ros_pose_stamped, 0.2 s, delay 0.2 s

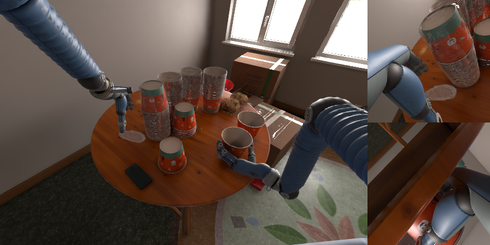R 706 -349 830, 99 5 15, -3 100 -8, 154, tips 27 -18 196, 37 167 198, 7 168 199, -22 168 193. L 794 237 1005, 0 0 -100, -100 0 0, 154, tips 26 17 196, 37 -167 198, 7 -168 200, -22 -169 194. Head -5 39. Camera 108 -9 1517, 77 -6 -64, -8 -100 0
right_pose: {position: {x: 0.7065, y: -0.3492, z: 0.8297}, orientation: {x: -0.041, y: 0.650, z: -0.013, w: 0.758}}
right_gripper: {position: 0.1536}
right_thumb: {thumb_x: 0.0265, thumb_y: -0.0180, thumb_z: 0.1961}
right_index: {index_x: 0.0368, index_y: 0.1673, index_z: 0.1984}
right_middle: {middle_x: 0.0067, middle_y: 0.1676, middle_z: 0.1994}
right_ring: {ring_x: -0.0223, ring_y: 0.1685, ring_z: 0.1934}
left_pose: {position: {x: 0.7939, y: 0.2375, z: 1.0046}, orientation: {x: 0.707, y: -0.707, z: -0.002, w: 0.000}}
left_gripper: {position: 0.1536}
left_thumb: {thumb_x: 0.0264, thumb_y: 0.0173, thumb_z: 0.1964}
left_index: {index_x: 0.0371, index_y: -0.1671, index_z: 0.1985}
left_middle: {middle_x: 0.0071, middle_y: -0.1677, middle_z: 0.1996}
left_ring: {ring_x: -0.0221, ring_y: -0.1686, ring_z: 0.1937}
head: {pan: -0.079, tilt: 0.685}

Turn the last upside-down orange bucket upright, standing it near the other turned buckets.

right_pose: {position: {x: 0.6248, y: -0.3461, z: 0.8518}, orientation: {x: -0.022, y: 0.688, z: 0.004, w: 0.726}}
right_gripper: {position: 0.1533}
right_thumb: {thumb_x: 0.0264, thumb_y: -0.0181, thumb_z: 0.1961}
right_index: {index_x: 0.0367, index_y: 0.1676, index_z: 0.1984}
right_middle: {middle_x: 0.0068, middle_y: 0.1679, middle_z: 0.1994}
right_ring: {ring_x: -0.0222, ring_y: 0.1685, ring_z: 0.1934}
left_pose: {position: {x: 0.7937, y: 0.2371, z: 1.0048}, orientation: {x: 0.707, y: -0.707, z: -0.002, w: 0.000}}
